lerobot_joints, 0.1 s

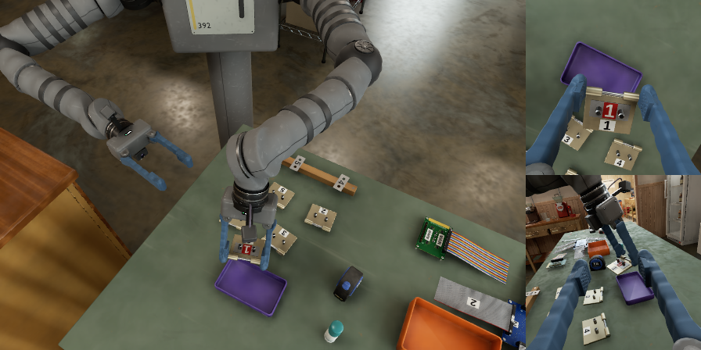R joints 64 63 -85 122 -56 -16 -46, 566 -95 218, 65 76 0, 76 -65 1, 63. L joints 88 15 -85 63 -130 89 10, 732 56 137, 33 -11 -94, -21 -98 4, 69. Camera 1015 89 826, -58 1 -81, 3 100 0
{"right_j1.pos": 64.0, "right_j2.pos": 62.8, "right_j3.pos": -85.3, "right_j4.pos": 122.0, "right_j5.pos": -55.9, "right_j6.pos": -16.4, "right_j7.pos": -45.6, "right_grip.pos": 51, "left_j1.pos": 88.1, "left_j2.pos": 15.2, "left_j3.pos": -85.2, "left_j4.pos": 62.7, "left_j5.pos": -130.0, "left_j6.pos": 89.4, "left_j7.pos": 10.4, "left_grip.pos": 55}

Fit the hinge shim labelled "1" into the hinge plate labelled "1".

{"right_j1.pos": 64.0, "right_j2.pos": 62.8, "right_j3.pos": -85.3, "right_j4.pos": 122.0, "right_j5.pos": -55.9, "right_j6.pos": -16.4, "right_j7.pos": -45.5, "right_grip.pos": 51, "left_j1.pos": 86.4, "left_j2.pos": 17.1, "left_j3.pos": -84.4, "left_j4.pos": 63.7, "left_j5.pos": -128.0, "left_j6.pos": 83.9, "left_j7.pos": 0.6, "left_grip.pos": 44}
